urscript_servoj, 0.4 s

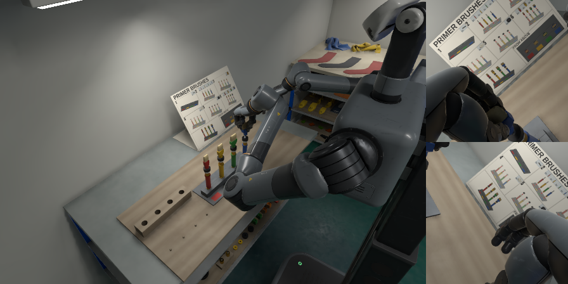R joints -11 64 0 133 54 -63 16, 476 -311 174, 1 0 -100, 94 35 0, 55, tips 16 10 124, 27 82 124, 6 82 124, -13 40 67. L joints 46 17 -58 113 17 -97 64, 493 -96 204, 0 0 -100, -97 23 0, 7, tips 17 -34 123, 25 -58 124, 6 -57 124, -13 -42 56. Torso joints 751. Camera 38 711 875, 48 -61 -63, -81 -58 -6
servoj([-0.2002, 1.1222, 0.0075, 2.3226, 0.9381, -1.0985, 0.2875]) # right
rq_move(108) # right
set_thumb([0.016, 0.010, 0.124]) # right
set_index([0.027, 0.082, 0.124]) # right
set_middle([0.006, 0.082, 0.124]) # right
set_ring([-0.013, 0.040, 0.067]) # right
servoj([0.7980, 0.2931, -1.0176, 1.9665, 0.2930, -1.6933, 1.1204]) # left
rq_move(237) # left
set_thumb([0.017, -0.034, 0.123]) # left
set_index([0.025, -0.058, 0.124]) # left
set_middle([0.006, -0.057, 0.124]) # left
set_ring([-0.013, -0.042, 0.056]) # left
set_torso([0.751])

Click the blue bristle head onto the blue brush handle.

servoj([-0.1984, 1.1226, 0.0062, 2.3210, 0.9386, -1.0983, 0.2871]) # right
rq_move(109) # right
set_thumb([0.017, 0.011, 0.124]) # right
set_index([0.026, 0.082, 0.124]) # right
set_middle([0.006, 0.083, 0.124]) # right
servoj([0.7853, 0.2990, -1.0263, 1.9512, 0.2822, -1.6662, 1.1200]) # left
rq_move(255) # left
set_thumb([0.021, -0.061, 0.111]) # left
set_index([0.023, -0.043, 0.118]) # left
set_middle([0.006, -0.044, 0.117]) # left
set_ring([-0.013, -0.042, 0.057]) # left
